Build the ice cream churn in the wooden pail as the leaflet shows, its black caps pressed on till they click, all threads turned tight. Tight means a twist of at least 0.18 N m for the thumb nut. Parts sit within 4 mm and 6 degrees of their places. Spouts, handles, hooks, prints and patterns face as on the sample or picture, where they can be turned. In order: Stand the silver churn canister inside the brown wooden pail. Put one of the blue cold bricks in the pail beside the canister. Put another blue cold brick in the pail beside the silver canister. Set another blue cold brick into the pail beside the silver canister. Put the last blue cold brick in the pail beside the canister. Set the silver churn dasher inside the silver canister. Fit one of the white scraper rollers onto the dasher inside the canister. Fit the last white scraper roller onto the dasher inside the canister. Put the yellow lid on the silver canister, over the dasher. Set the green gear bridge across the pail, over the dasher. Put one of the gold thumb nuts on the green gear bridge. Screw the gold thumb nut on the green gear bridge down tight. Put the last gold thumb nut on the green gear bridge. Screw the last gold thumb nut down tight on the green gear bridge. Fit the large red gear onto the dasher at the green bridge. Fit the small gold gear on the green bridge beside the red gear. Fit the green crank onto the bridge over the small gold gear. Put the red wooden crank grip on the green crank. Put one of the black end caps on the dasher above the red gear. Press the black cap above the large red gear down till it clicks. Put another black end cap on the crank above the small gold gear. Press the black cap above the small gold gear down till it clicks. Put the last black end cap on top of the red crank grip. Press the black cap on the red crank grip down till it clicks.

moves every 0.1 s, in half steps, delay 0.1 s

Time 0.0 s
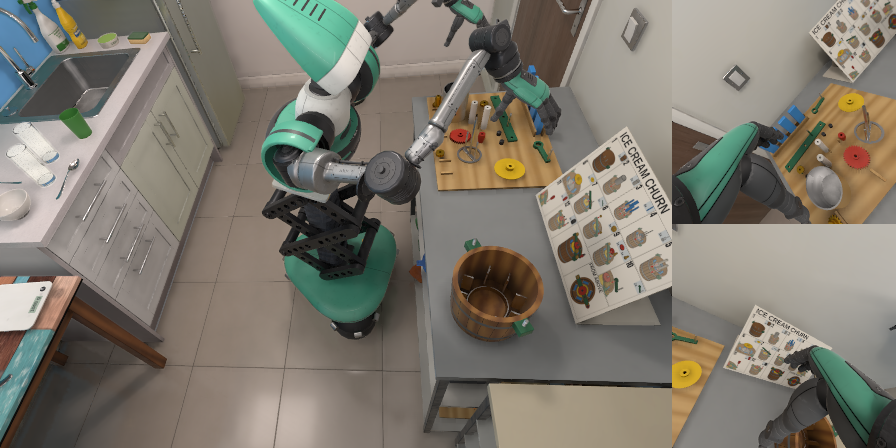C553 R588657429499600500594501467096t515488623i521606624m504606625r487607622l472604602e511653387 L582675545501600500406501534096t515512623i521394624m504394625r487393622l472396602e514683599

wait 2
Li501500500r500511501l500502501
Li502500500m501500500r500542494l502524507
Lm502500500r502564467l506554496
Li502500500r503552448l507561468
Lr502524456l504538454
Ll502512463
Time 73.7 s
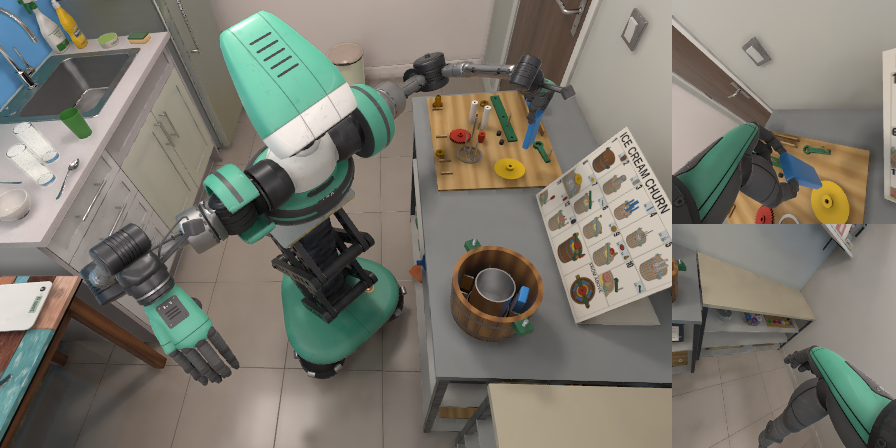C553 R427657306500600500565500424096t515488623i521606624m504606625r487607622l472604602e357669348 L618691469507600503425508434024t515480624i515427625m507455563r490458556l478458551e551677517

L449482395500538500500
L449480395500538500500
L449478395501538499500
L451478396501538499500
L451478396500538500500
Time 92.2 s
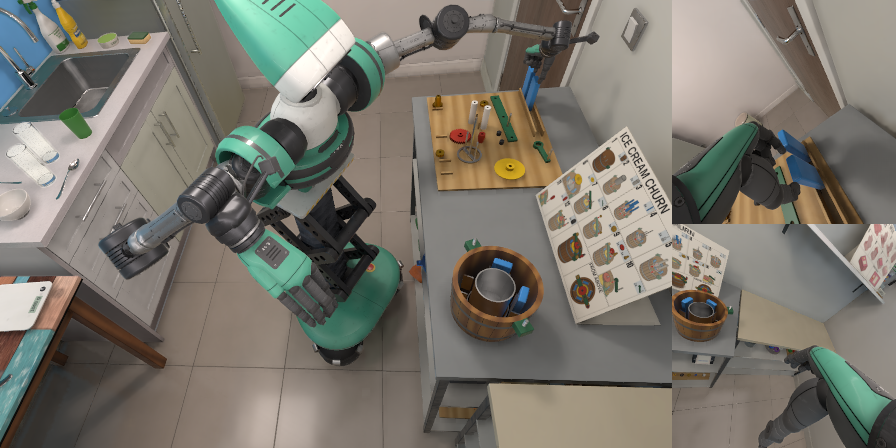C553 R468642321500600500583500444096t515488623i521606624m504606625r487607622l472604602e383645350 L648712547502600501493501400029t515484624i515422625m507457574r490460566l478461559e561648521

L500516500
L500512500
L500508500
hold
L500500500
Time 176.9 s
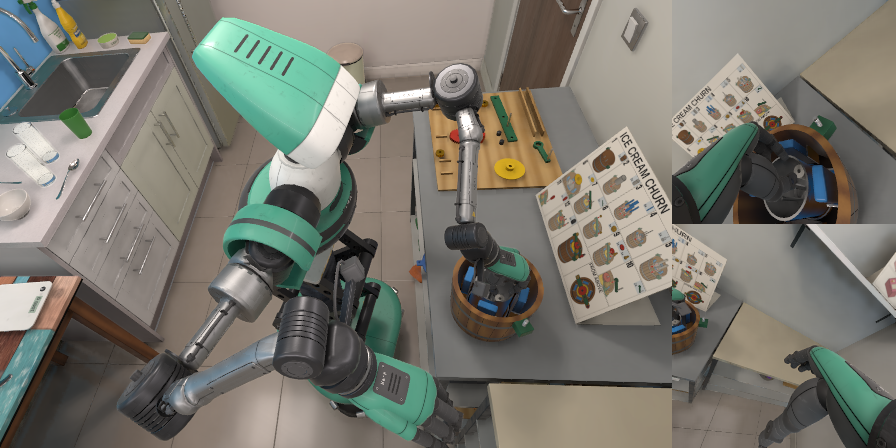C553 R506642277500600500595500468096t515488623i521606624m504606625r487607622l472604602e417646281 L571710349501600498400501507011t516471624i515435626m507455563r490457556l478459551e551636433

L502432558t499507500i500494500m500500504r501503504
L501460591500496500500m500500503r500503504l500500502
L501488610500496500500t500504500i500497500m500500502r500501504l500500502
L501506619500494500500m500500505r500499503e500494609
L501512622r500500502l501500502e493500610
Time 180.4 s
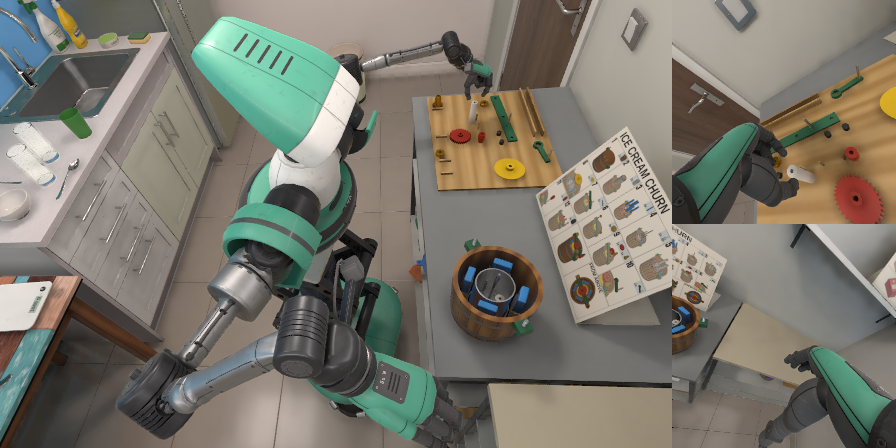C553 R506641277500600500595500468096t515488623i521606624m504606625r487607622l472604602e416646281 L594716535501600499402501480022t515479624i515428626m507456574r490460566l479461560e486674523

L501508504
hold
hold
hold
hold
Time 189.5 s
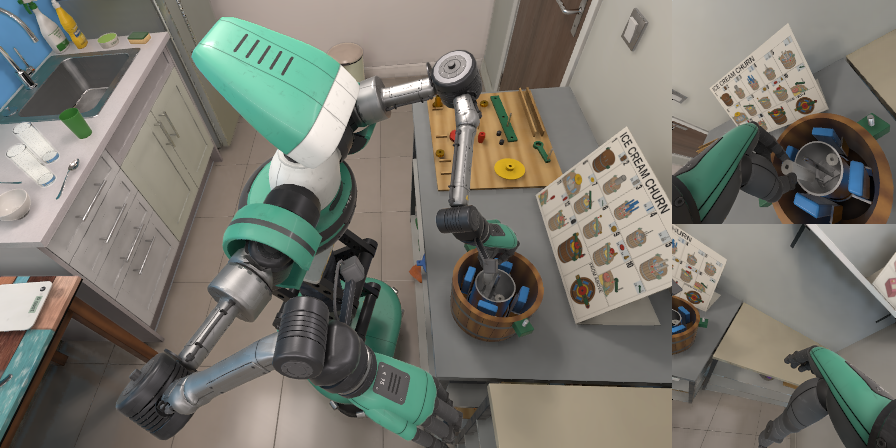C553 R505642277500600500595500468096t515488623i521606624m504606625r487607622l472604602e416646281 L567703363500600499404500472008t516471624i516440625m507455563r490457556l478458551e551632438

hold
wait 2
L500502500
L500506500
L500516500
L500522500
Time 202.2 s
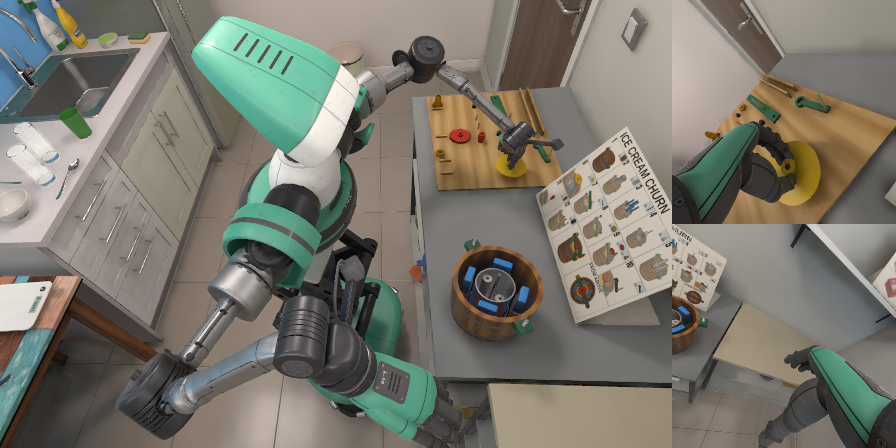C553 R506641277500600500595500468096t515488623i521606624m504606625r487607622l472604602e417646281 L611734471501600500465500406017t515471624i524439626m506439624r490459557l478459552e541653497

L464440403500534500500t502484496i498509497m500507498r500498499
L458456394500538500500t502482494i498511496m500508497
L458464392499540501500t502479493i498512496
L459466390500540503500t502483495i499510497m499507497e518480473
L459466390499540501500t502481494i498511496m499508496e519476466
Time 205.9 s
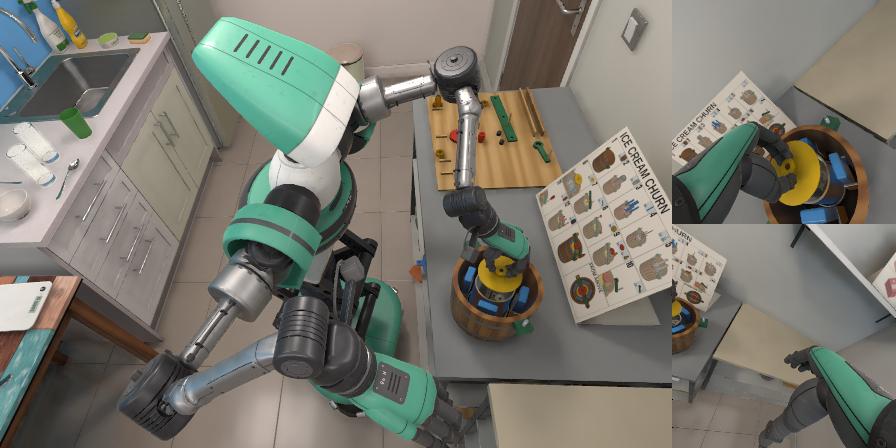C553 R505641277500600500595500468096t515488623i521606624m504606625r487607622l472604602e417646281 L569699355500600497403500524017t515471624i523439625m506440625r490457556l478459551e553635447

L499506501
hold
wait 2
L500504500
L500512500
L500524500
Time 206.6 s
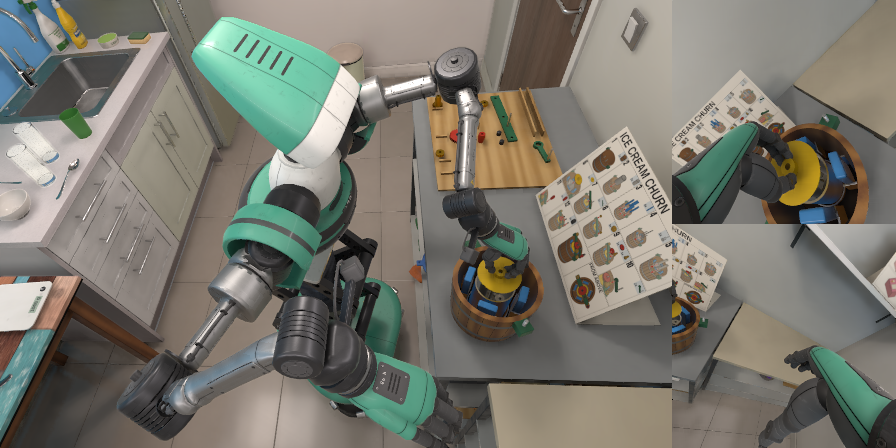C553 R505641277500600500595500468096t515488623i521606624m504606625r487607622l472604602e417646281 L569700356500600497403500524017t515471624i523439625m506440625r490457556l478459551e553636447

L500532500
L500538500
L500538500
L501530501
L501520501
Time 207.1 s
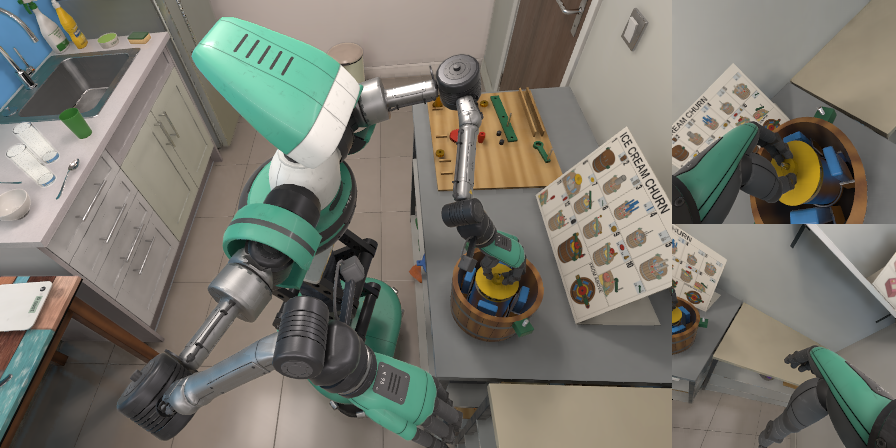C553 R505642277500600500595500468096t515488623i521606624m504606625r487607622l472604602e417646281 L569708356499600498403500524017t515471624i523439625m506440625r490457556l478459551e554640445

L499514501
L500512500
L500512500
L500512500t500485496i499509497e500502497
L500512500t501483495i499510497m500506498e500498500
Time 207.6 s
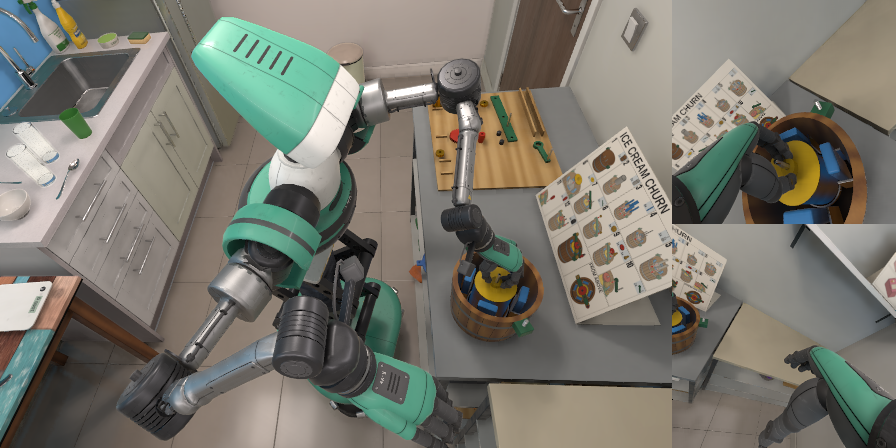C553 R505641277500600500595500468096t515488623i521606624m504606625r487607622l472604602e417646281 L569712356500600497403500524017t515471624i523439625m506440625r490457556l478459551e554642445

L500512500500500500500t501481494i499511497m500507497
Lt501479493i498511496
hold
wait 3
L500506500t501490497i499506498m500504498
L499500501t500501500i500501500m500501500
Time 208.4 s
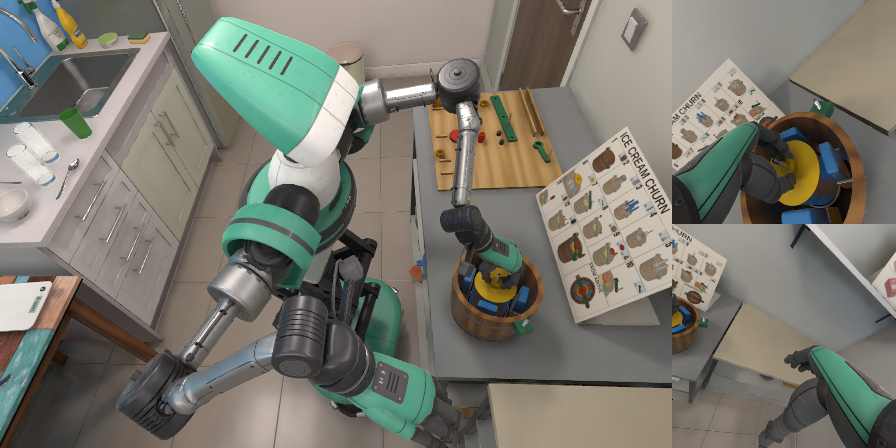C553 R505641277500600500595500468096t515488623i521606624m504606625r487607622l472604602e417646281 L569713356500600497403501524016t514471624i523439625m506440624r490457556l478459551e554642445

L500498500i500499500m500499500
L500498500t500501500i500498500m500498500
L499490501t500501500i500498500m500498500
L499478501t500502500i500497500m500497500
L500458500t500505500i500494500m500493500r500502503l500501503
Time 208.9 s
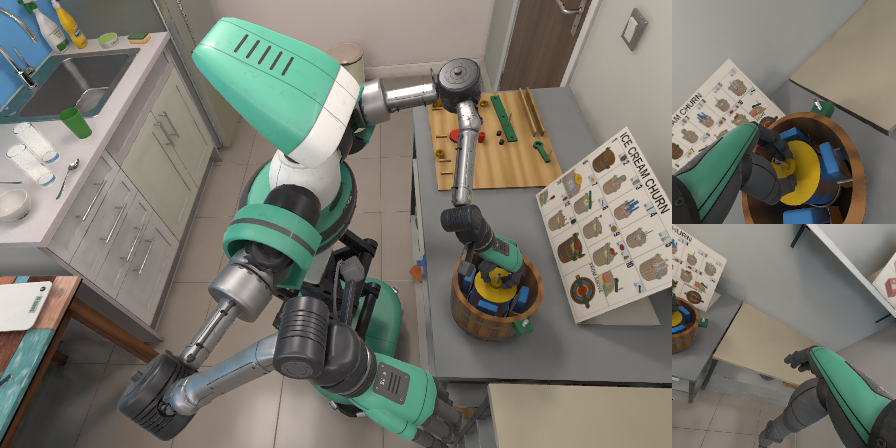C553 R505641277500600500595500468096t515488623i521606624m504606625r487607622l472604602e417646281 L569712356500600497403500524021t514473624i524436625m506437625r490457556l478459551e554642445

L500446500t500503500r500501503
L500446500r500502507l501502506e493472504
L500456500t501500500m500498501r500500504
L500470500r500501502l500500503
L500484503r500500502l500500502
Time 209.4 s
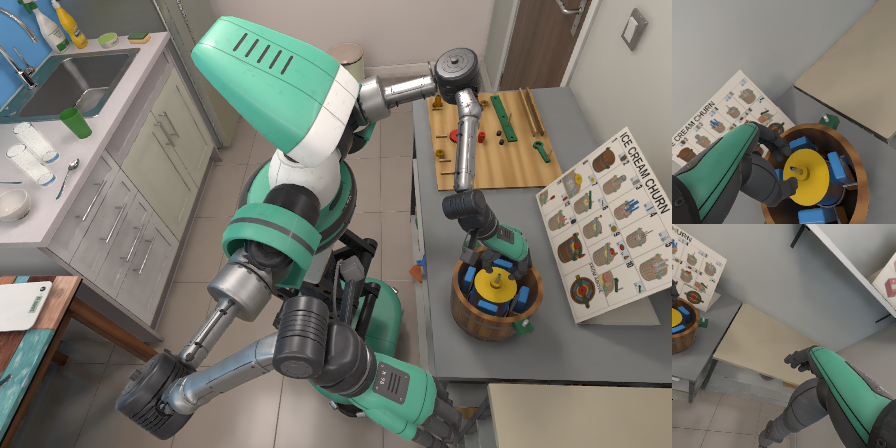C553 R505641277500600500595500468096t515488623i521606624m504606625r487607622l472604602e416646281 L569700356500600497403501524031t515477624i524430625m506430625r490459562l479461557e553636446

L501494501
Lr500500502
Lr500500502l501500501
Ll501500501
hold
Lt500501501i500498501m500501499
Lt500508502i499489502m500509494
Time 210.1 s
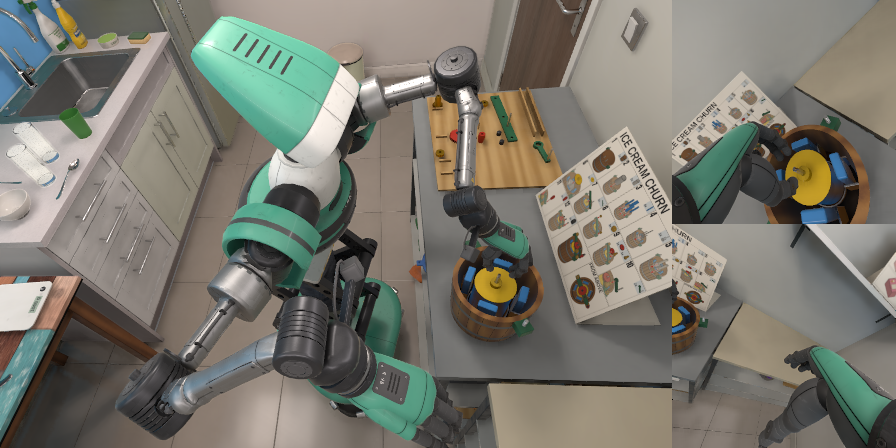C553 R505641277500600500595500468096t515488623i521606624m504606625r487607622l472604602e416646281 L569699356500600497403500524031t515477624i524430625m506430626r490459565l479461559e553636447

Lt500521502i496477502m499522478r500501501
Lt500530499i494471498m499522463
Lt500527497i493476496m500515459
Lm501506475
Lm501503490
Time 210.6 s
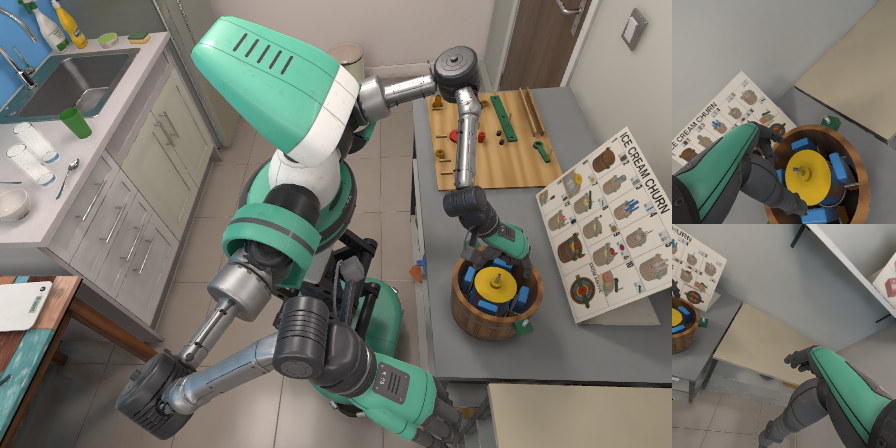C553 R505641277500600500595500468096t515488623i521606624m504606625r487607622l472604602e416646281 L569699356500600497403500524067t515508624i517397625m505456583r490460566l479461559e553636447

Lm501500495
hold
L501500507m500499497
L506502520
L515506545500498500500t500495501i499505501
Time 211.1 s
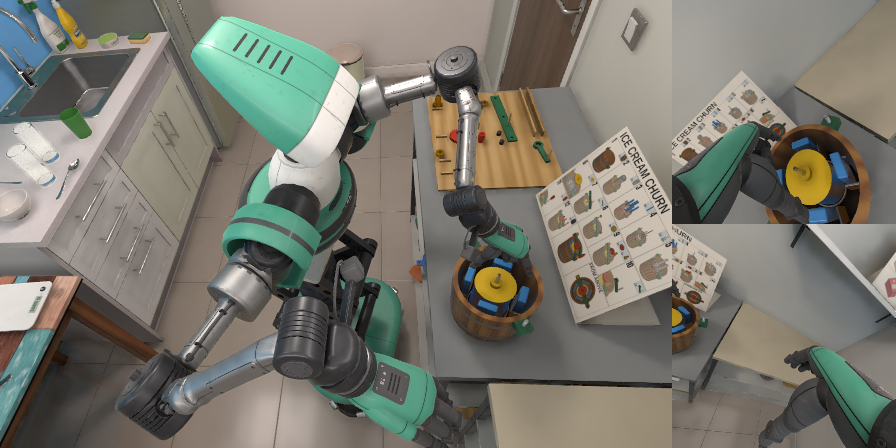C553 R505642277500600500595500468096t515488623i521606624m504606625r487607622l472604602e416646281 L569699356500600497403500524071t515512623i516395624m506456575r490460566l479461559e553636447

L524510576500496500500t500490501i499510501
L529514599500496500500t500488501i500512501e495506593
L534516611500496500500t500489499i500513495e487506602
L535516613500496500500t500489493i500513488e480510603
L535516613501494501500t500488486i501513483e473516611
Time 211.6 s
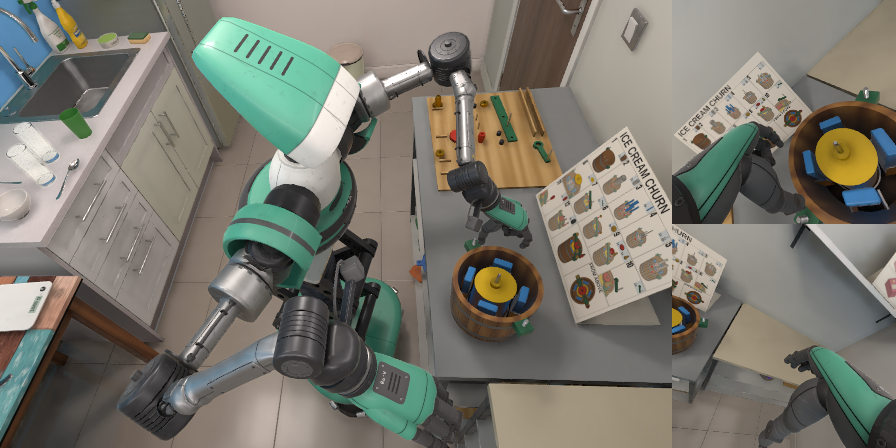C553 R506642277500600500595500468096t515488623i521606624m504606625r487607622l472604602e417646281 L575702378500600497402501521048t515497624i515412623m506456575r490460566l479461559e552637466

L535516613503494500500t501489484i501510487e467522602
L534520614t501491488i501503494e459526599
L537516614501496499500i500503498e450526597
L535518616500494500500t500497498i500502500e443532593
L535516616i501504500m500500499e436530586
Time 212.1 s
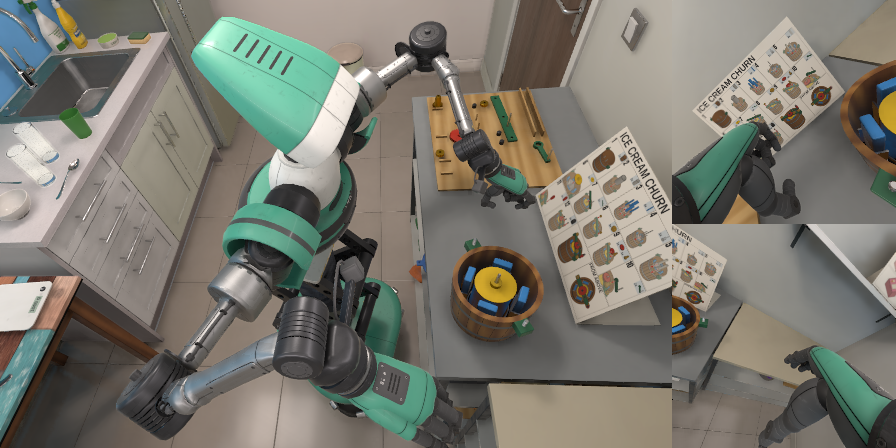C553 R505642277500600500595500468096t515488623i521606624m504606625r487607622l472604602e416646281 L584707406501600498401501517027t516482607i516424607m506456575r490460566l479461559e543643492

L534518614501496501500i500501500m500501500e434534579
L535516613503496500500e433536569
L535518613503494500500e433536560
L535518613500494500500i500499500
L534516614500494500500m500499500
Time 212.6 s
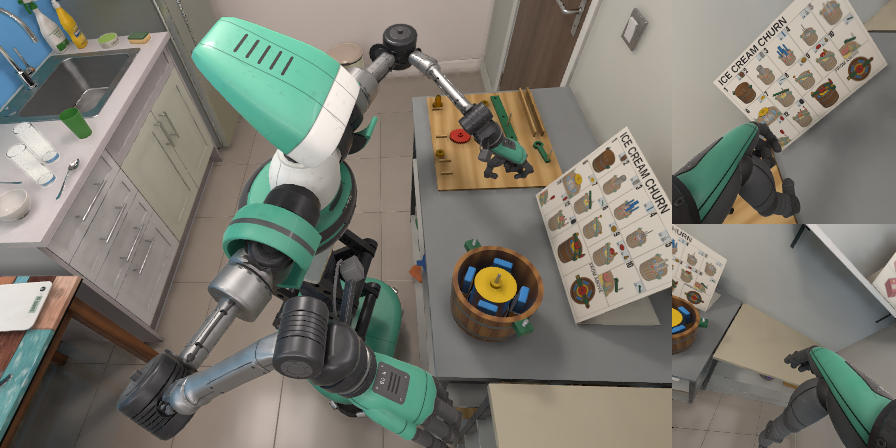C553 R505641277500600500595500468096t515488623i521606624m504606625r487607622l472604602e417646281 L592711435500600498401501513025t516482606i516426607m506457575r490460566l479461559e526651511

L534516614
L534516614501496499500
L535518613501496499500
L535518613501494501500
L535516613501494501500
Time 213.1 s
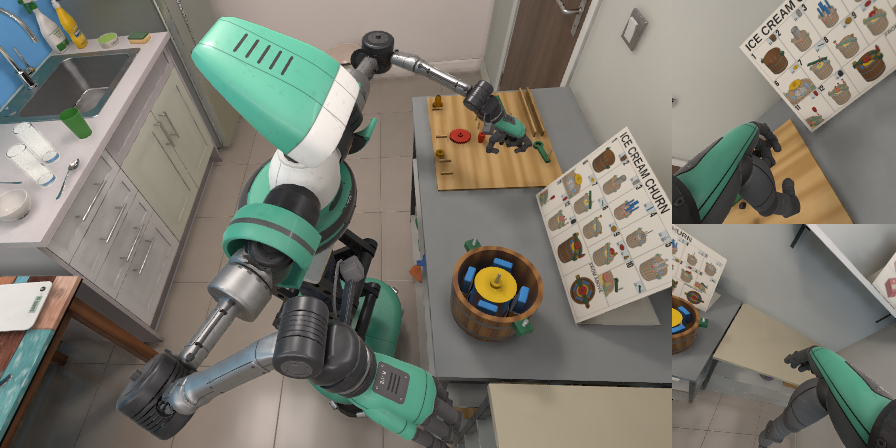C553 R505641277500600500595500468096t515488623i521606624m504606625r487607622l472604602e417646281 L600716464501600498400501509026t516482607i516425607m506456575r490460566l479461559e511658520

L535516613
L535518613501496499500
L535516613501494499500e489510500
L535516613
L535516613500496500500
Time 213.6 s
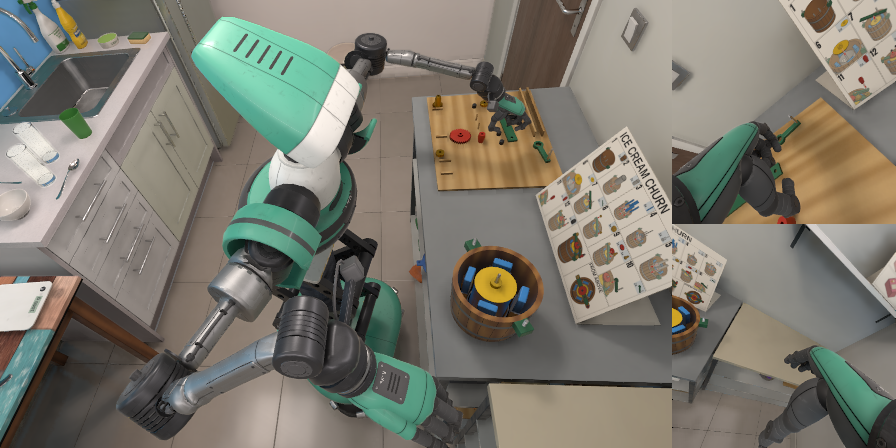C553 R505641277500600500595500468096t515488623i521606624m504606625r487607622l472604602e417646281 L609720492501600499400501505026t516482607i516425607m506456575r490460566l479461559e505660521

L534518611500496500500
L534518611501494499500
L535520610501494499500
L535526610
L532534599500496500500
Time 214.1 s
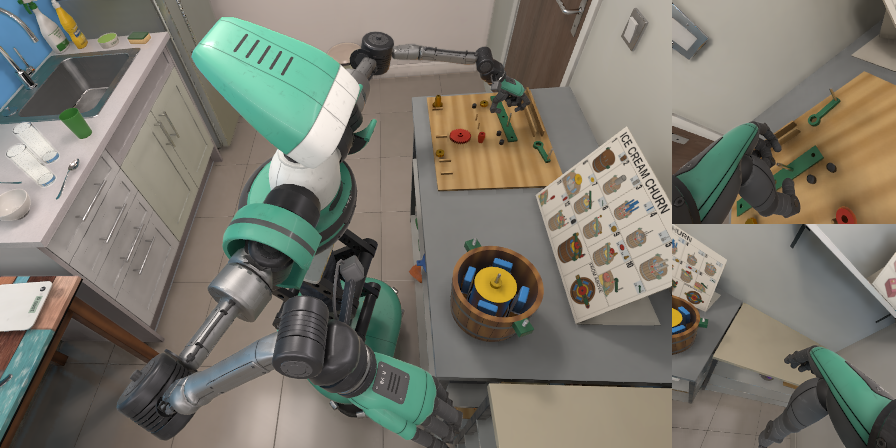C553 R505641277500600500595500468096t515488623i521606624m504606625r487607622l472604602e417646281 L617725521501600499400501500026t516482607i516425607m506456575r490460566l479461559e510659520

L526544585501496499500
L521550562
L510550538501498499500
L506540517
L501524504
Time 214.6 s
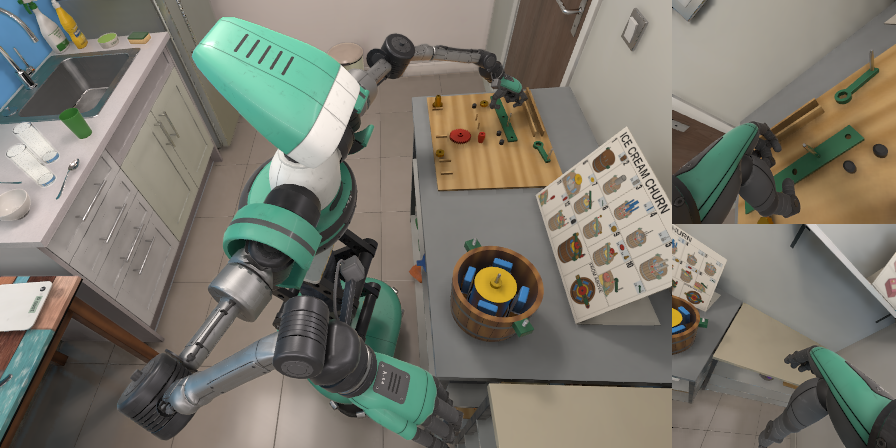C553 R506641277500600500595500468096t515488623i521606624m504606625r487607622l472604602e417646281 L622736538501600500400501498026t516482607i516425607m506456575r490460566l479461559e523659513

L500512500
hold
hold
hold
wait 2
L500506500
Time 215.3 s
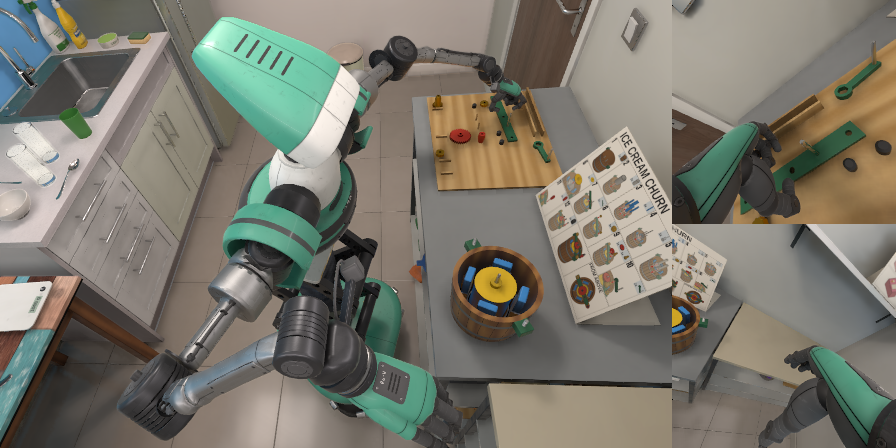C553 R505641277500600500595500468096t515488623i521606624m504606625r487607622l472604602e417646281 L622738538502600500400502498026t516482607i516425607m506456575r490460566l479461559e524661512

L501512501
L501522501
L500528503
L500532500
L500532500
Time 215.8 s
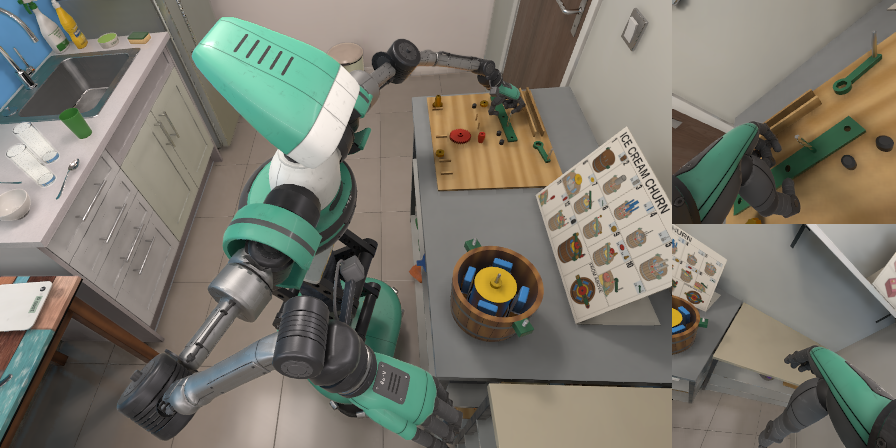C553 R505641277500600500595500468096t515488623i521606624m504606625r487607622l472604602e417646281 L622743538501600500400501498026t516482607i516425607m506456575r490460566l479461559e526662511

L500526500
L500520500
L499510501
L500504500
hold
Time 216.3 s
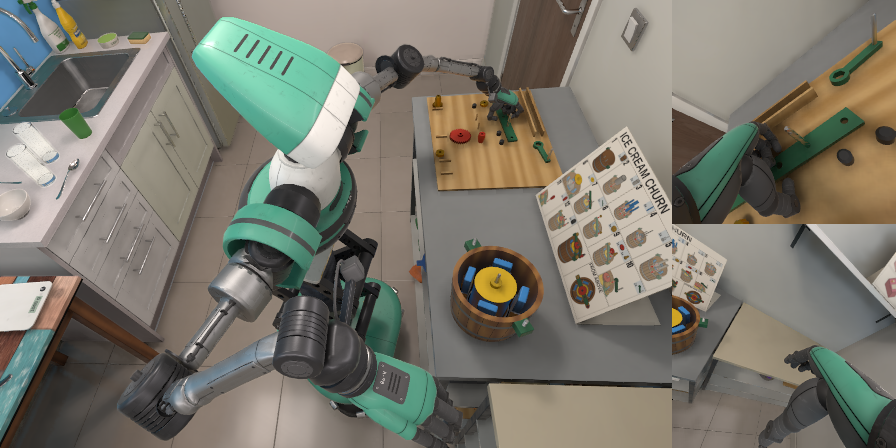C553 R506641277500600500595500468096t515488623i521606624m504606625r487607622l472604602e417646281 L622748539502600501400502498026t516482607i516425607m506456575r490460566l479461559e528666509

hold
hold
Lt500495500i500505500
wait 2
Li501505500
hold
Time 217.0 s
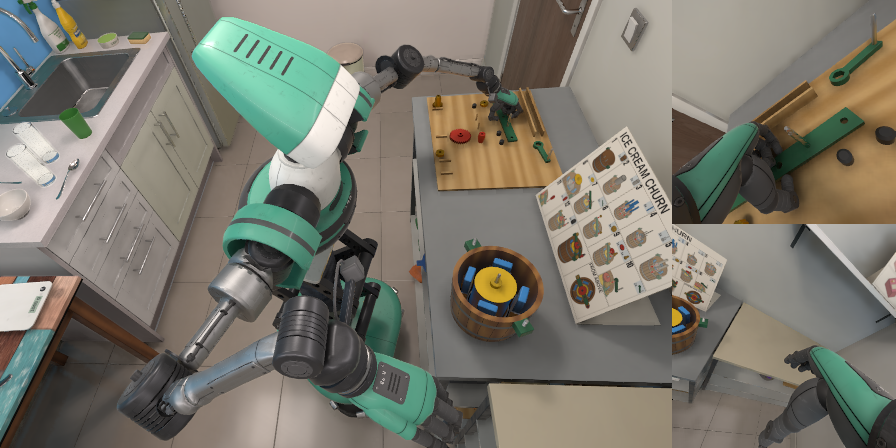C553 R505641277500600500595500468096t515488623i521606624m504606625r487607622l472604602e417646281 L622748539502600501400502498019t516477607i517430607m506456575r490460566l479461559e528666509

Lt500501500i500502500
Lt500500499i500502499m500500499r500500499
Lt501497499i501505498m500500497r500500497l500500498
Lt501493498i501508497
Lm500500497r500500497l501500497
Lt500492498i501509498m500500497r500500497
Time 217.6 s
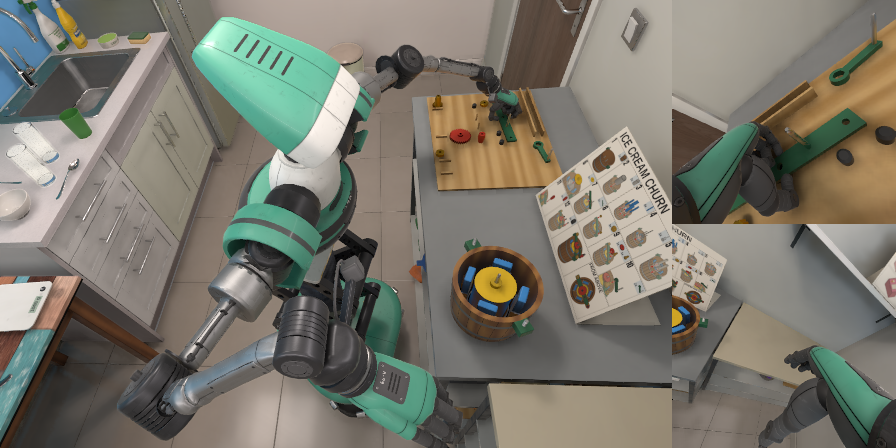C553 R505641277500600500595500468096t515488623i521606624m504606625r487607622l472604602e417646281 L622748539501600501400502498016t517476606i518433607m506456572r490460564l479461558e528666509

L500500500m500500497r500500497l501499498
Li502509497m500500497r500500497l500500498
Lm500500497r500500497l500500498
hold
Lm500500497r500499497l500499498
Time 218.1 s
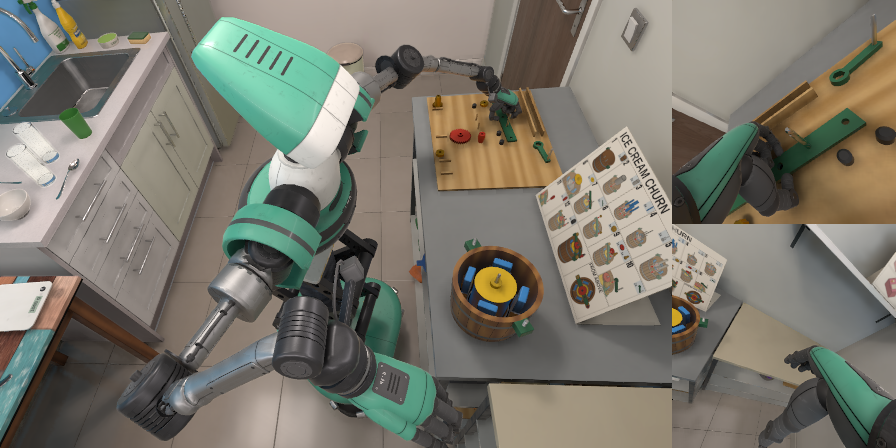C553 R505642277500600500595500468096t515488623i521606624m504606625r487607622l472604602e417646281 L622748539502600501400502498016t517475607i518433608m506456568r490460560l479460554e528666509

hold
L499500499m500500497l500499498
L499488499
L499472496i501510496m500499498r499499499l500499499
L494446480500498500500
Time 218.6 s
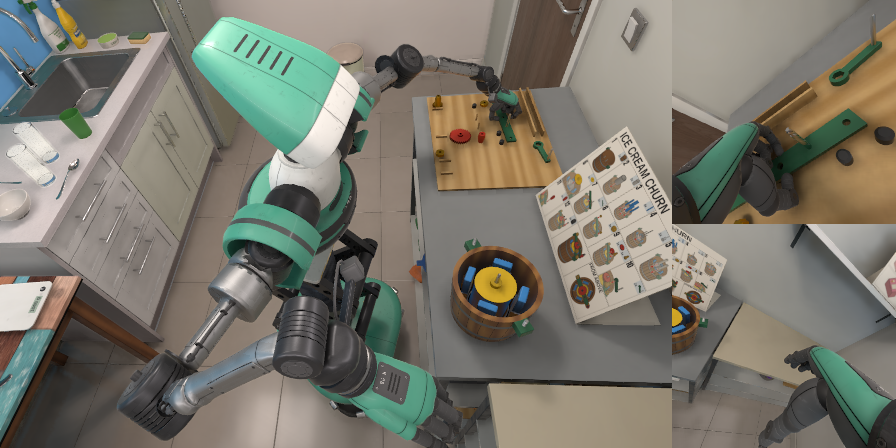C553 R506642277500600500595500468096t515488623i521606624m504606625r487607622l472604602e417646281 L622747538501600501400501498015t517475607i518433608m506456564r490459557l478459552e528665509

L485430458
L477430430500496500500r500498499
L471442410500496500500
L469456397500496500500
L469464394501496499500
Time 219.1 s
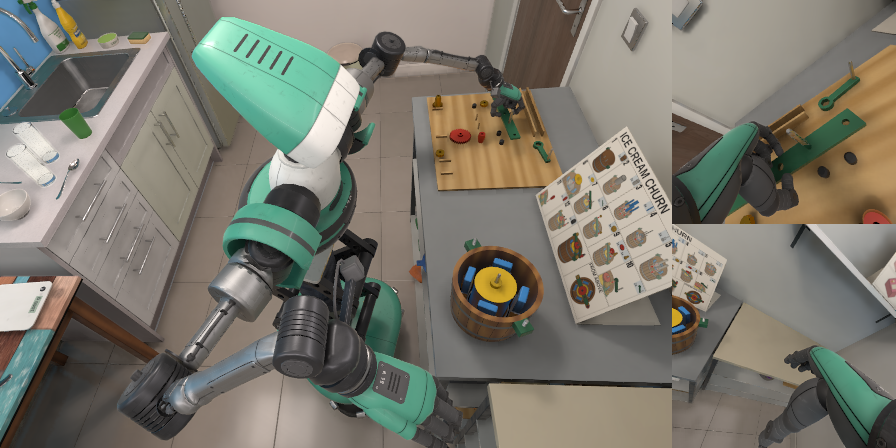C553 R505641277500600500595500468096t515488623i521606624m504606625r487607622l472604602e417646281 L618734525501600500400501496016t517475607i518433608m506455563r490457556l478458551e515659518

L468472393500494500500
L466474391
L465476390499496501500
L466476389500496500500
L468476390500494500500
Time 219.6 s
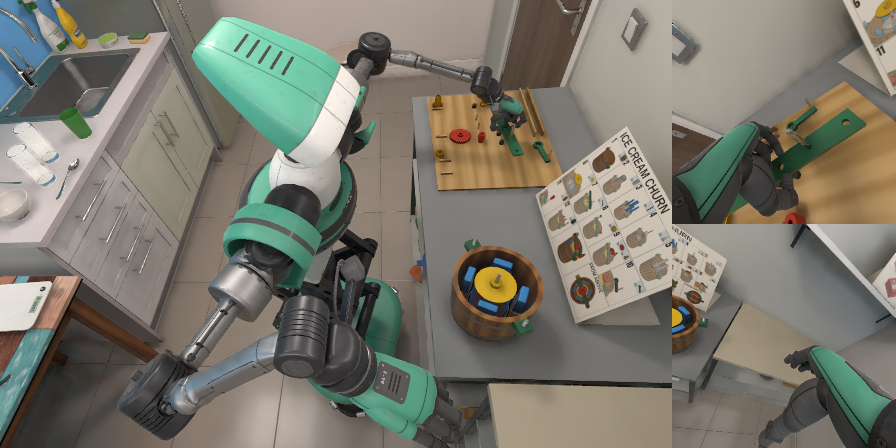C553 R506641277500600500595500468096t515488623i521606624m504606625r487607622l472604602e417646281 L611727498502600500400502492016t517475607i518433608m506455563r490457556l478458551e507660521

L468476390
L466476391499496501500
L465478390499496501500
L468476390499496501500
L468476390499496501500
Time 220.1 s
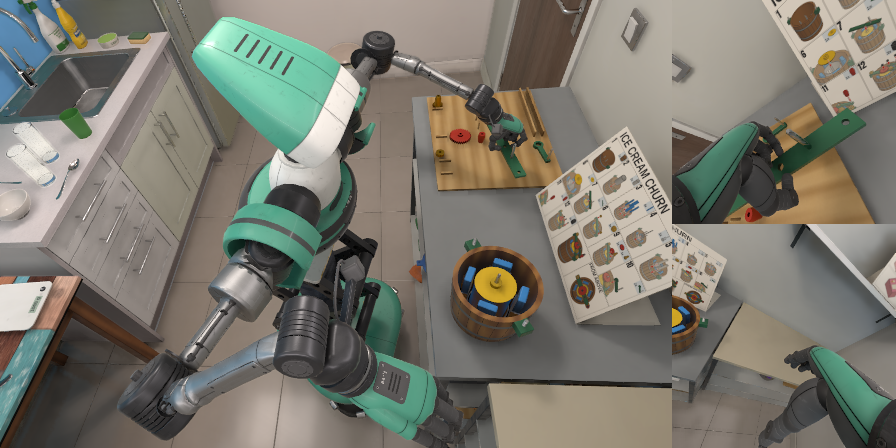C553 R506641277500600500595500468096t515488623i521606624m504606625r487607622l472604602e417646281 L603722470501600500401501488016t517475607i518433608m506455563r490457556l478458551e511658519

L468474390500496500500
L465476390500496500500e563478464
L465476390500496500500
L466474391500496500500
L466476391499496501500
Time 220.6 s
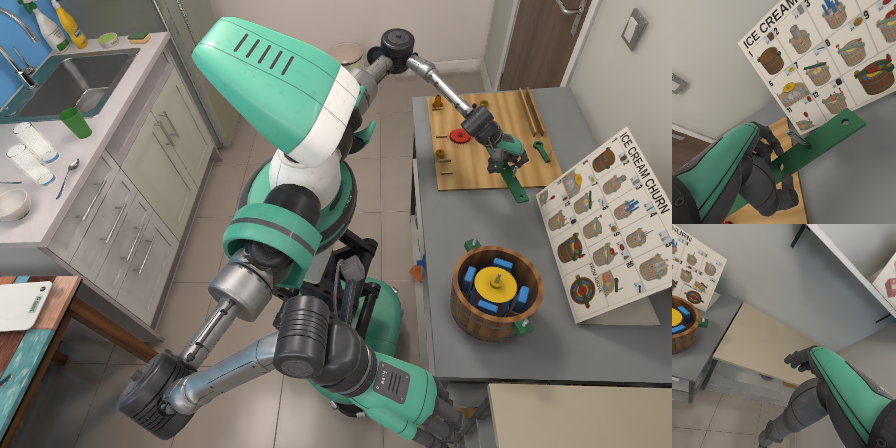C553 R506641277500600500595500468096t515488623i521606624m504606625r487607622l472604602e417646281 L595716443501600500401501485016t517475607i518433608m506455563r490457556l478458551e525654511

L468476390499496501500
L468476390499496501500e570478417
L466474389500496500500e565472410
L466474391500494500500e560476402
L465474390e551478399
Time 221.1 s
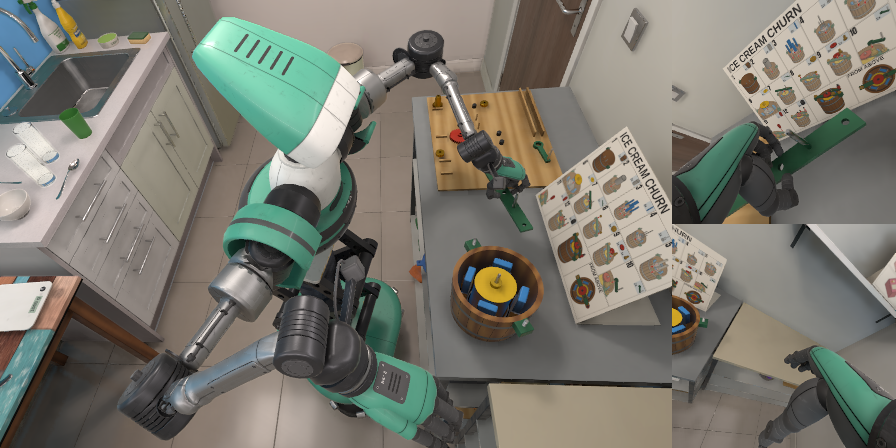C553 R506642277500600500595500468096t515488623i521606624m504606625r487607622l472604602e417646281 L587711415501600499402500481016t517475607i518433608m506455563r490457556l478458551e543649493

L466478391499496501500e544486395
L468474390499496499500e536484392
L466476391500496500500e527486389
L466472391500496500500e517484385
L466474391499496501500e509488388
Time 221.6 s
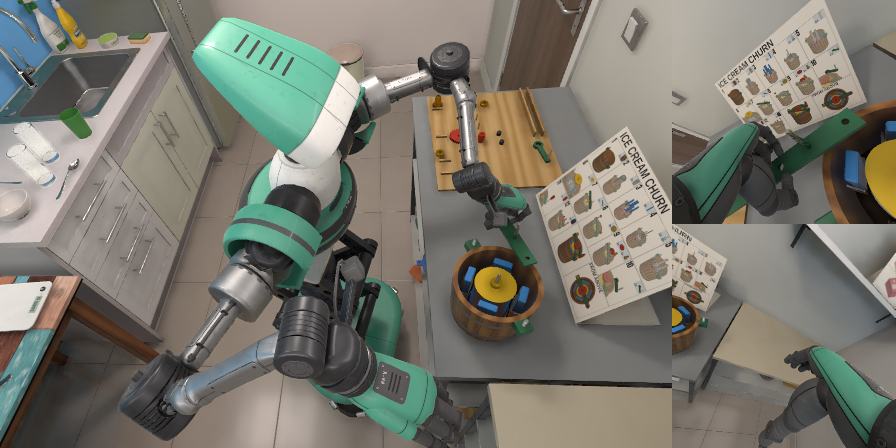C553 R506642277500600500595500468096t515488623i521606624m504606625r487607622l472604602e417646281 L579705388501600499403501477016t517475607i518433608m506455563r490457556l478458551e554645466

L465478393497496500500e500492385
L466484397499496499500
L471490407500496500500
L478502428
L484508451
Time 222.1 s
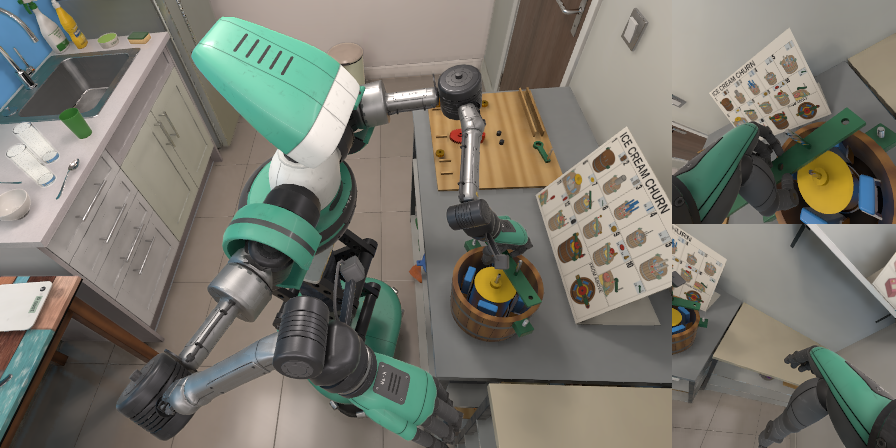C553 R506642277500600500595500468096t515488623i521606624m504606625r487607622l472604602e417646281 L571701361500600499404500473016t517475607i518434608m506455563r490457556l478458551e554643439

L491510477499498499500
L499506493
L500504500
hold
L499498501
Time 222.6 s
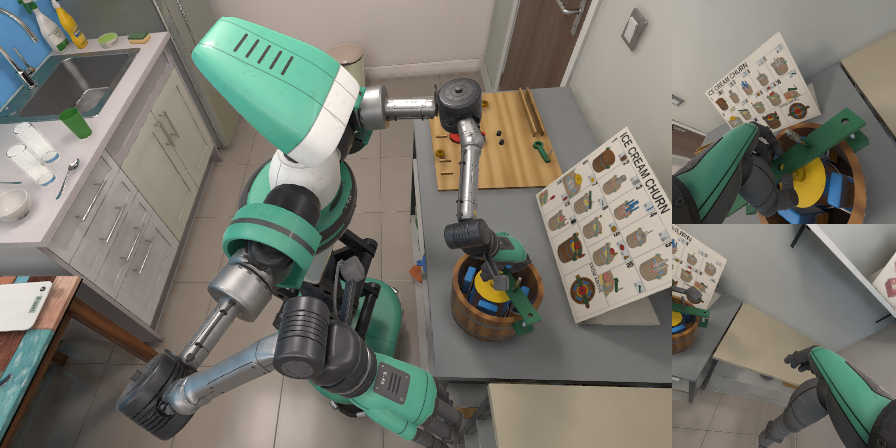C553 R506642277500600500595500468096t515488623i521606624m504606625r487607622l472604602e417646281 L569703354500600499404500472016t517475607i518434608m506455563r490457556l478458551e552645432

hold
hold
hold
L501498501500500503500
L501502501500500506500
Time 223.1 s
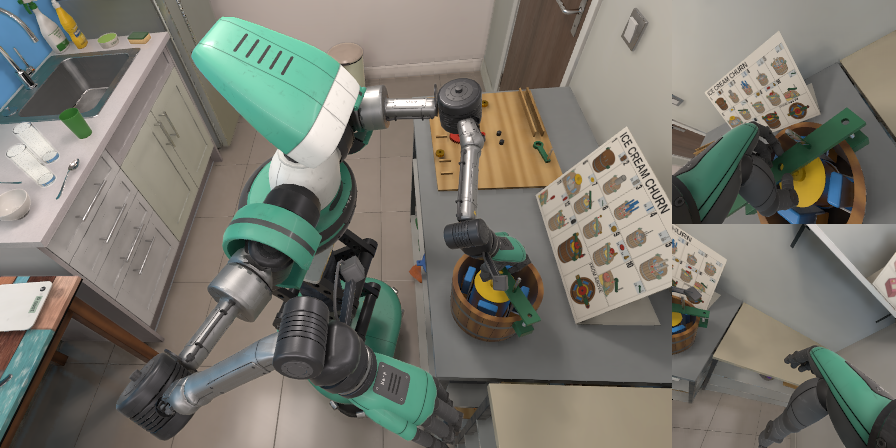C553 R506642277500600500595500468096t515488623i521606624m504606625r487607622l472604602e417646281 L569704355500600499404500472016t517475607i518434608m506455563r490457556l478458551e553646432

L501506501500500506500
L500510500
L500510500
L499510501
L499508501
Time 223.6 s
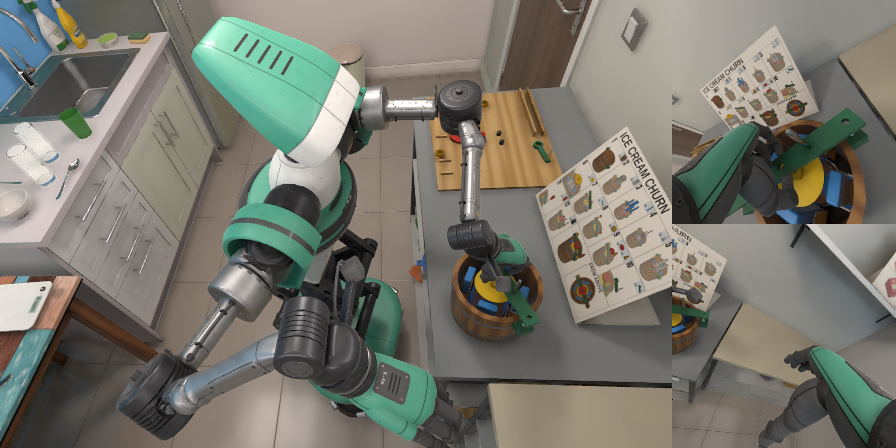C553 R506642277500600500595500468096t515488623i521606624m504606625r487607622l472604602e417646281 L569706355497600499404497472016t517475607i518433608m506455563r490457556l478458551e553647432

L499508501
L500510500
L500510500
L500510500e500500500
L500510500e500498503
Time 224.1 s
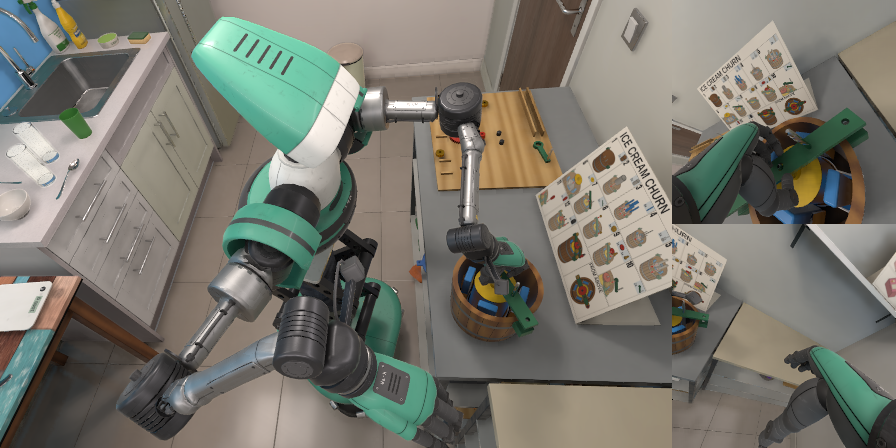C553 R506642277500600500595500468096t515488623i521606624m504606625r487607622l472604602e417646281 L569709355498600499404497472016t517475607i518434608m506455563r490457556l478458551e553649432

L499510501
L499510501
L499510501
L500510500
L500508500
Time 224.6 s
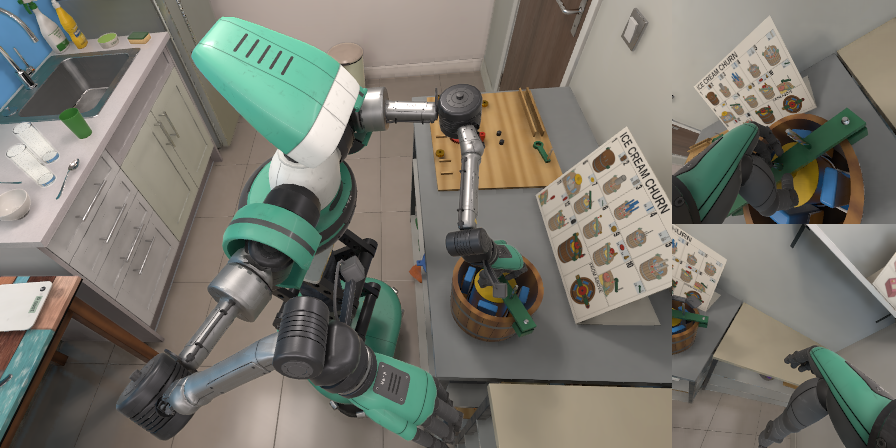C553 R506642277500600500595500468096t515488623i521606624m504606625r487607622l472604602e417646281 L569712355497600499404497472016t517475607i518434608m506455562r490457556l478458551e553650432

L500508500
hold
L500498500
hold
hold
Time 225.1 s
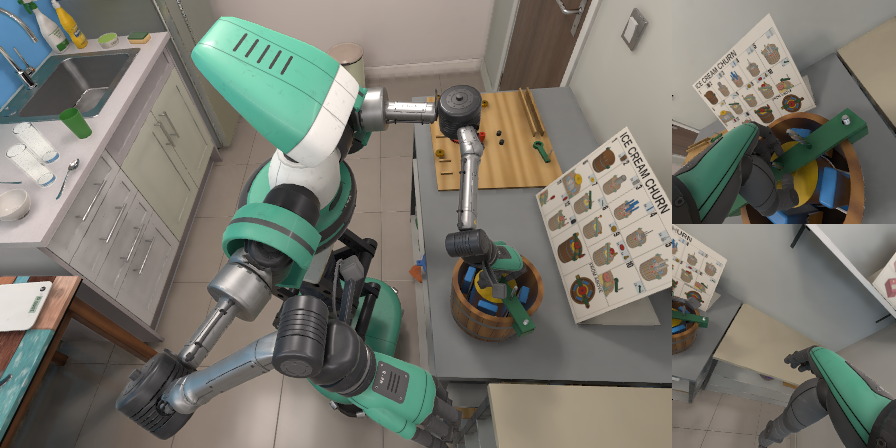C553 R505642277500600500595500468096t515488623i521606624m504606625r487607622l472604602e417646281 L569713355497600499404497472016t517475607i518434608m506455562r490457556l478458551e553650432

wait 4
L500500500
L500504500
L500506500
L500508500
L499508499
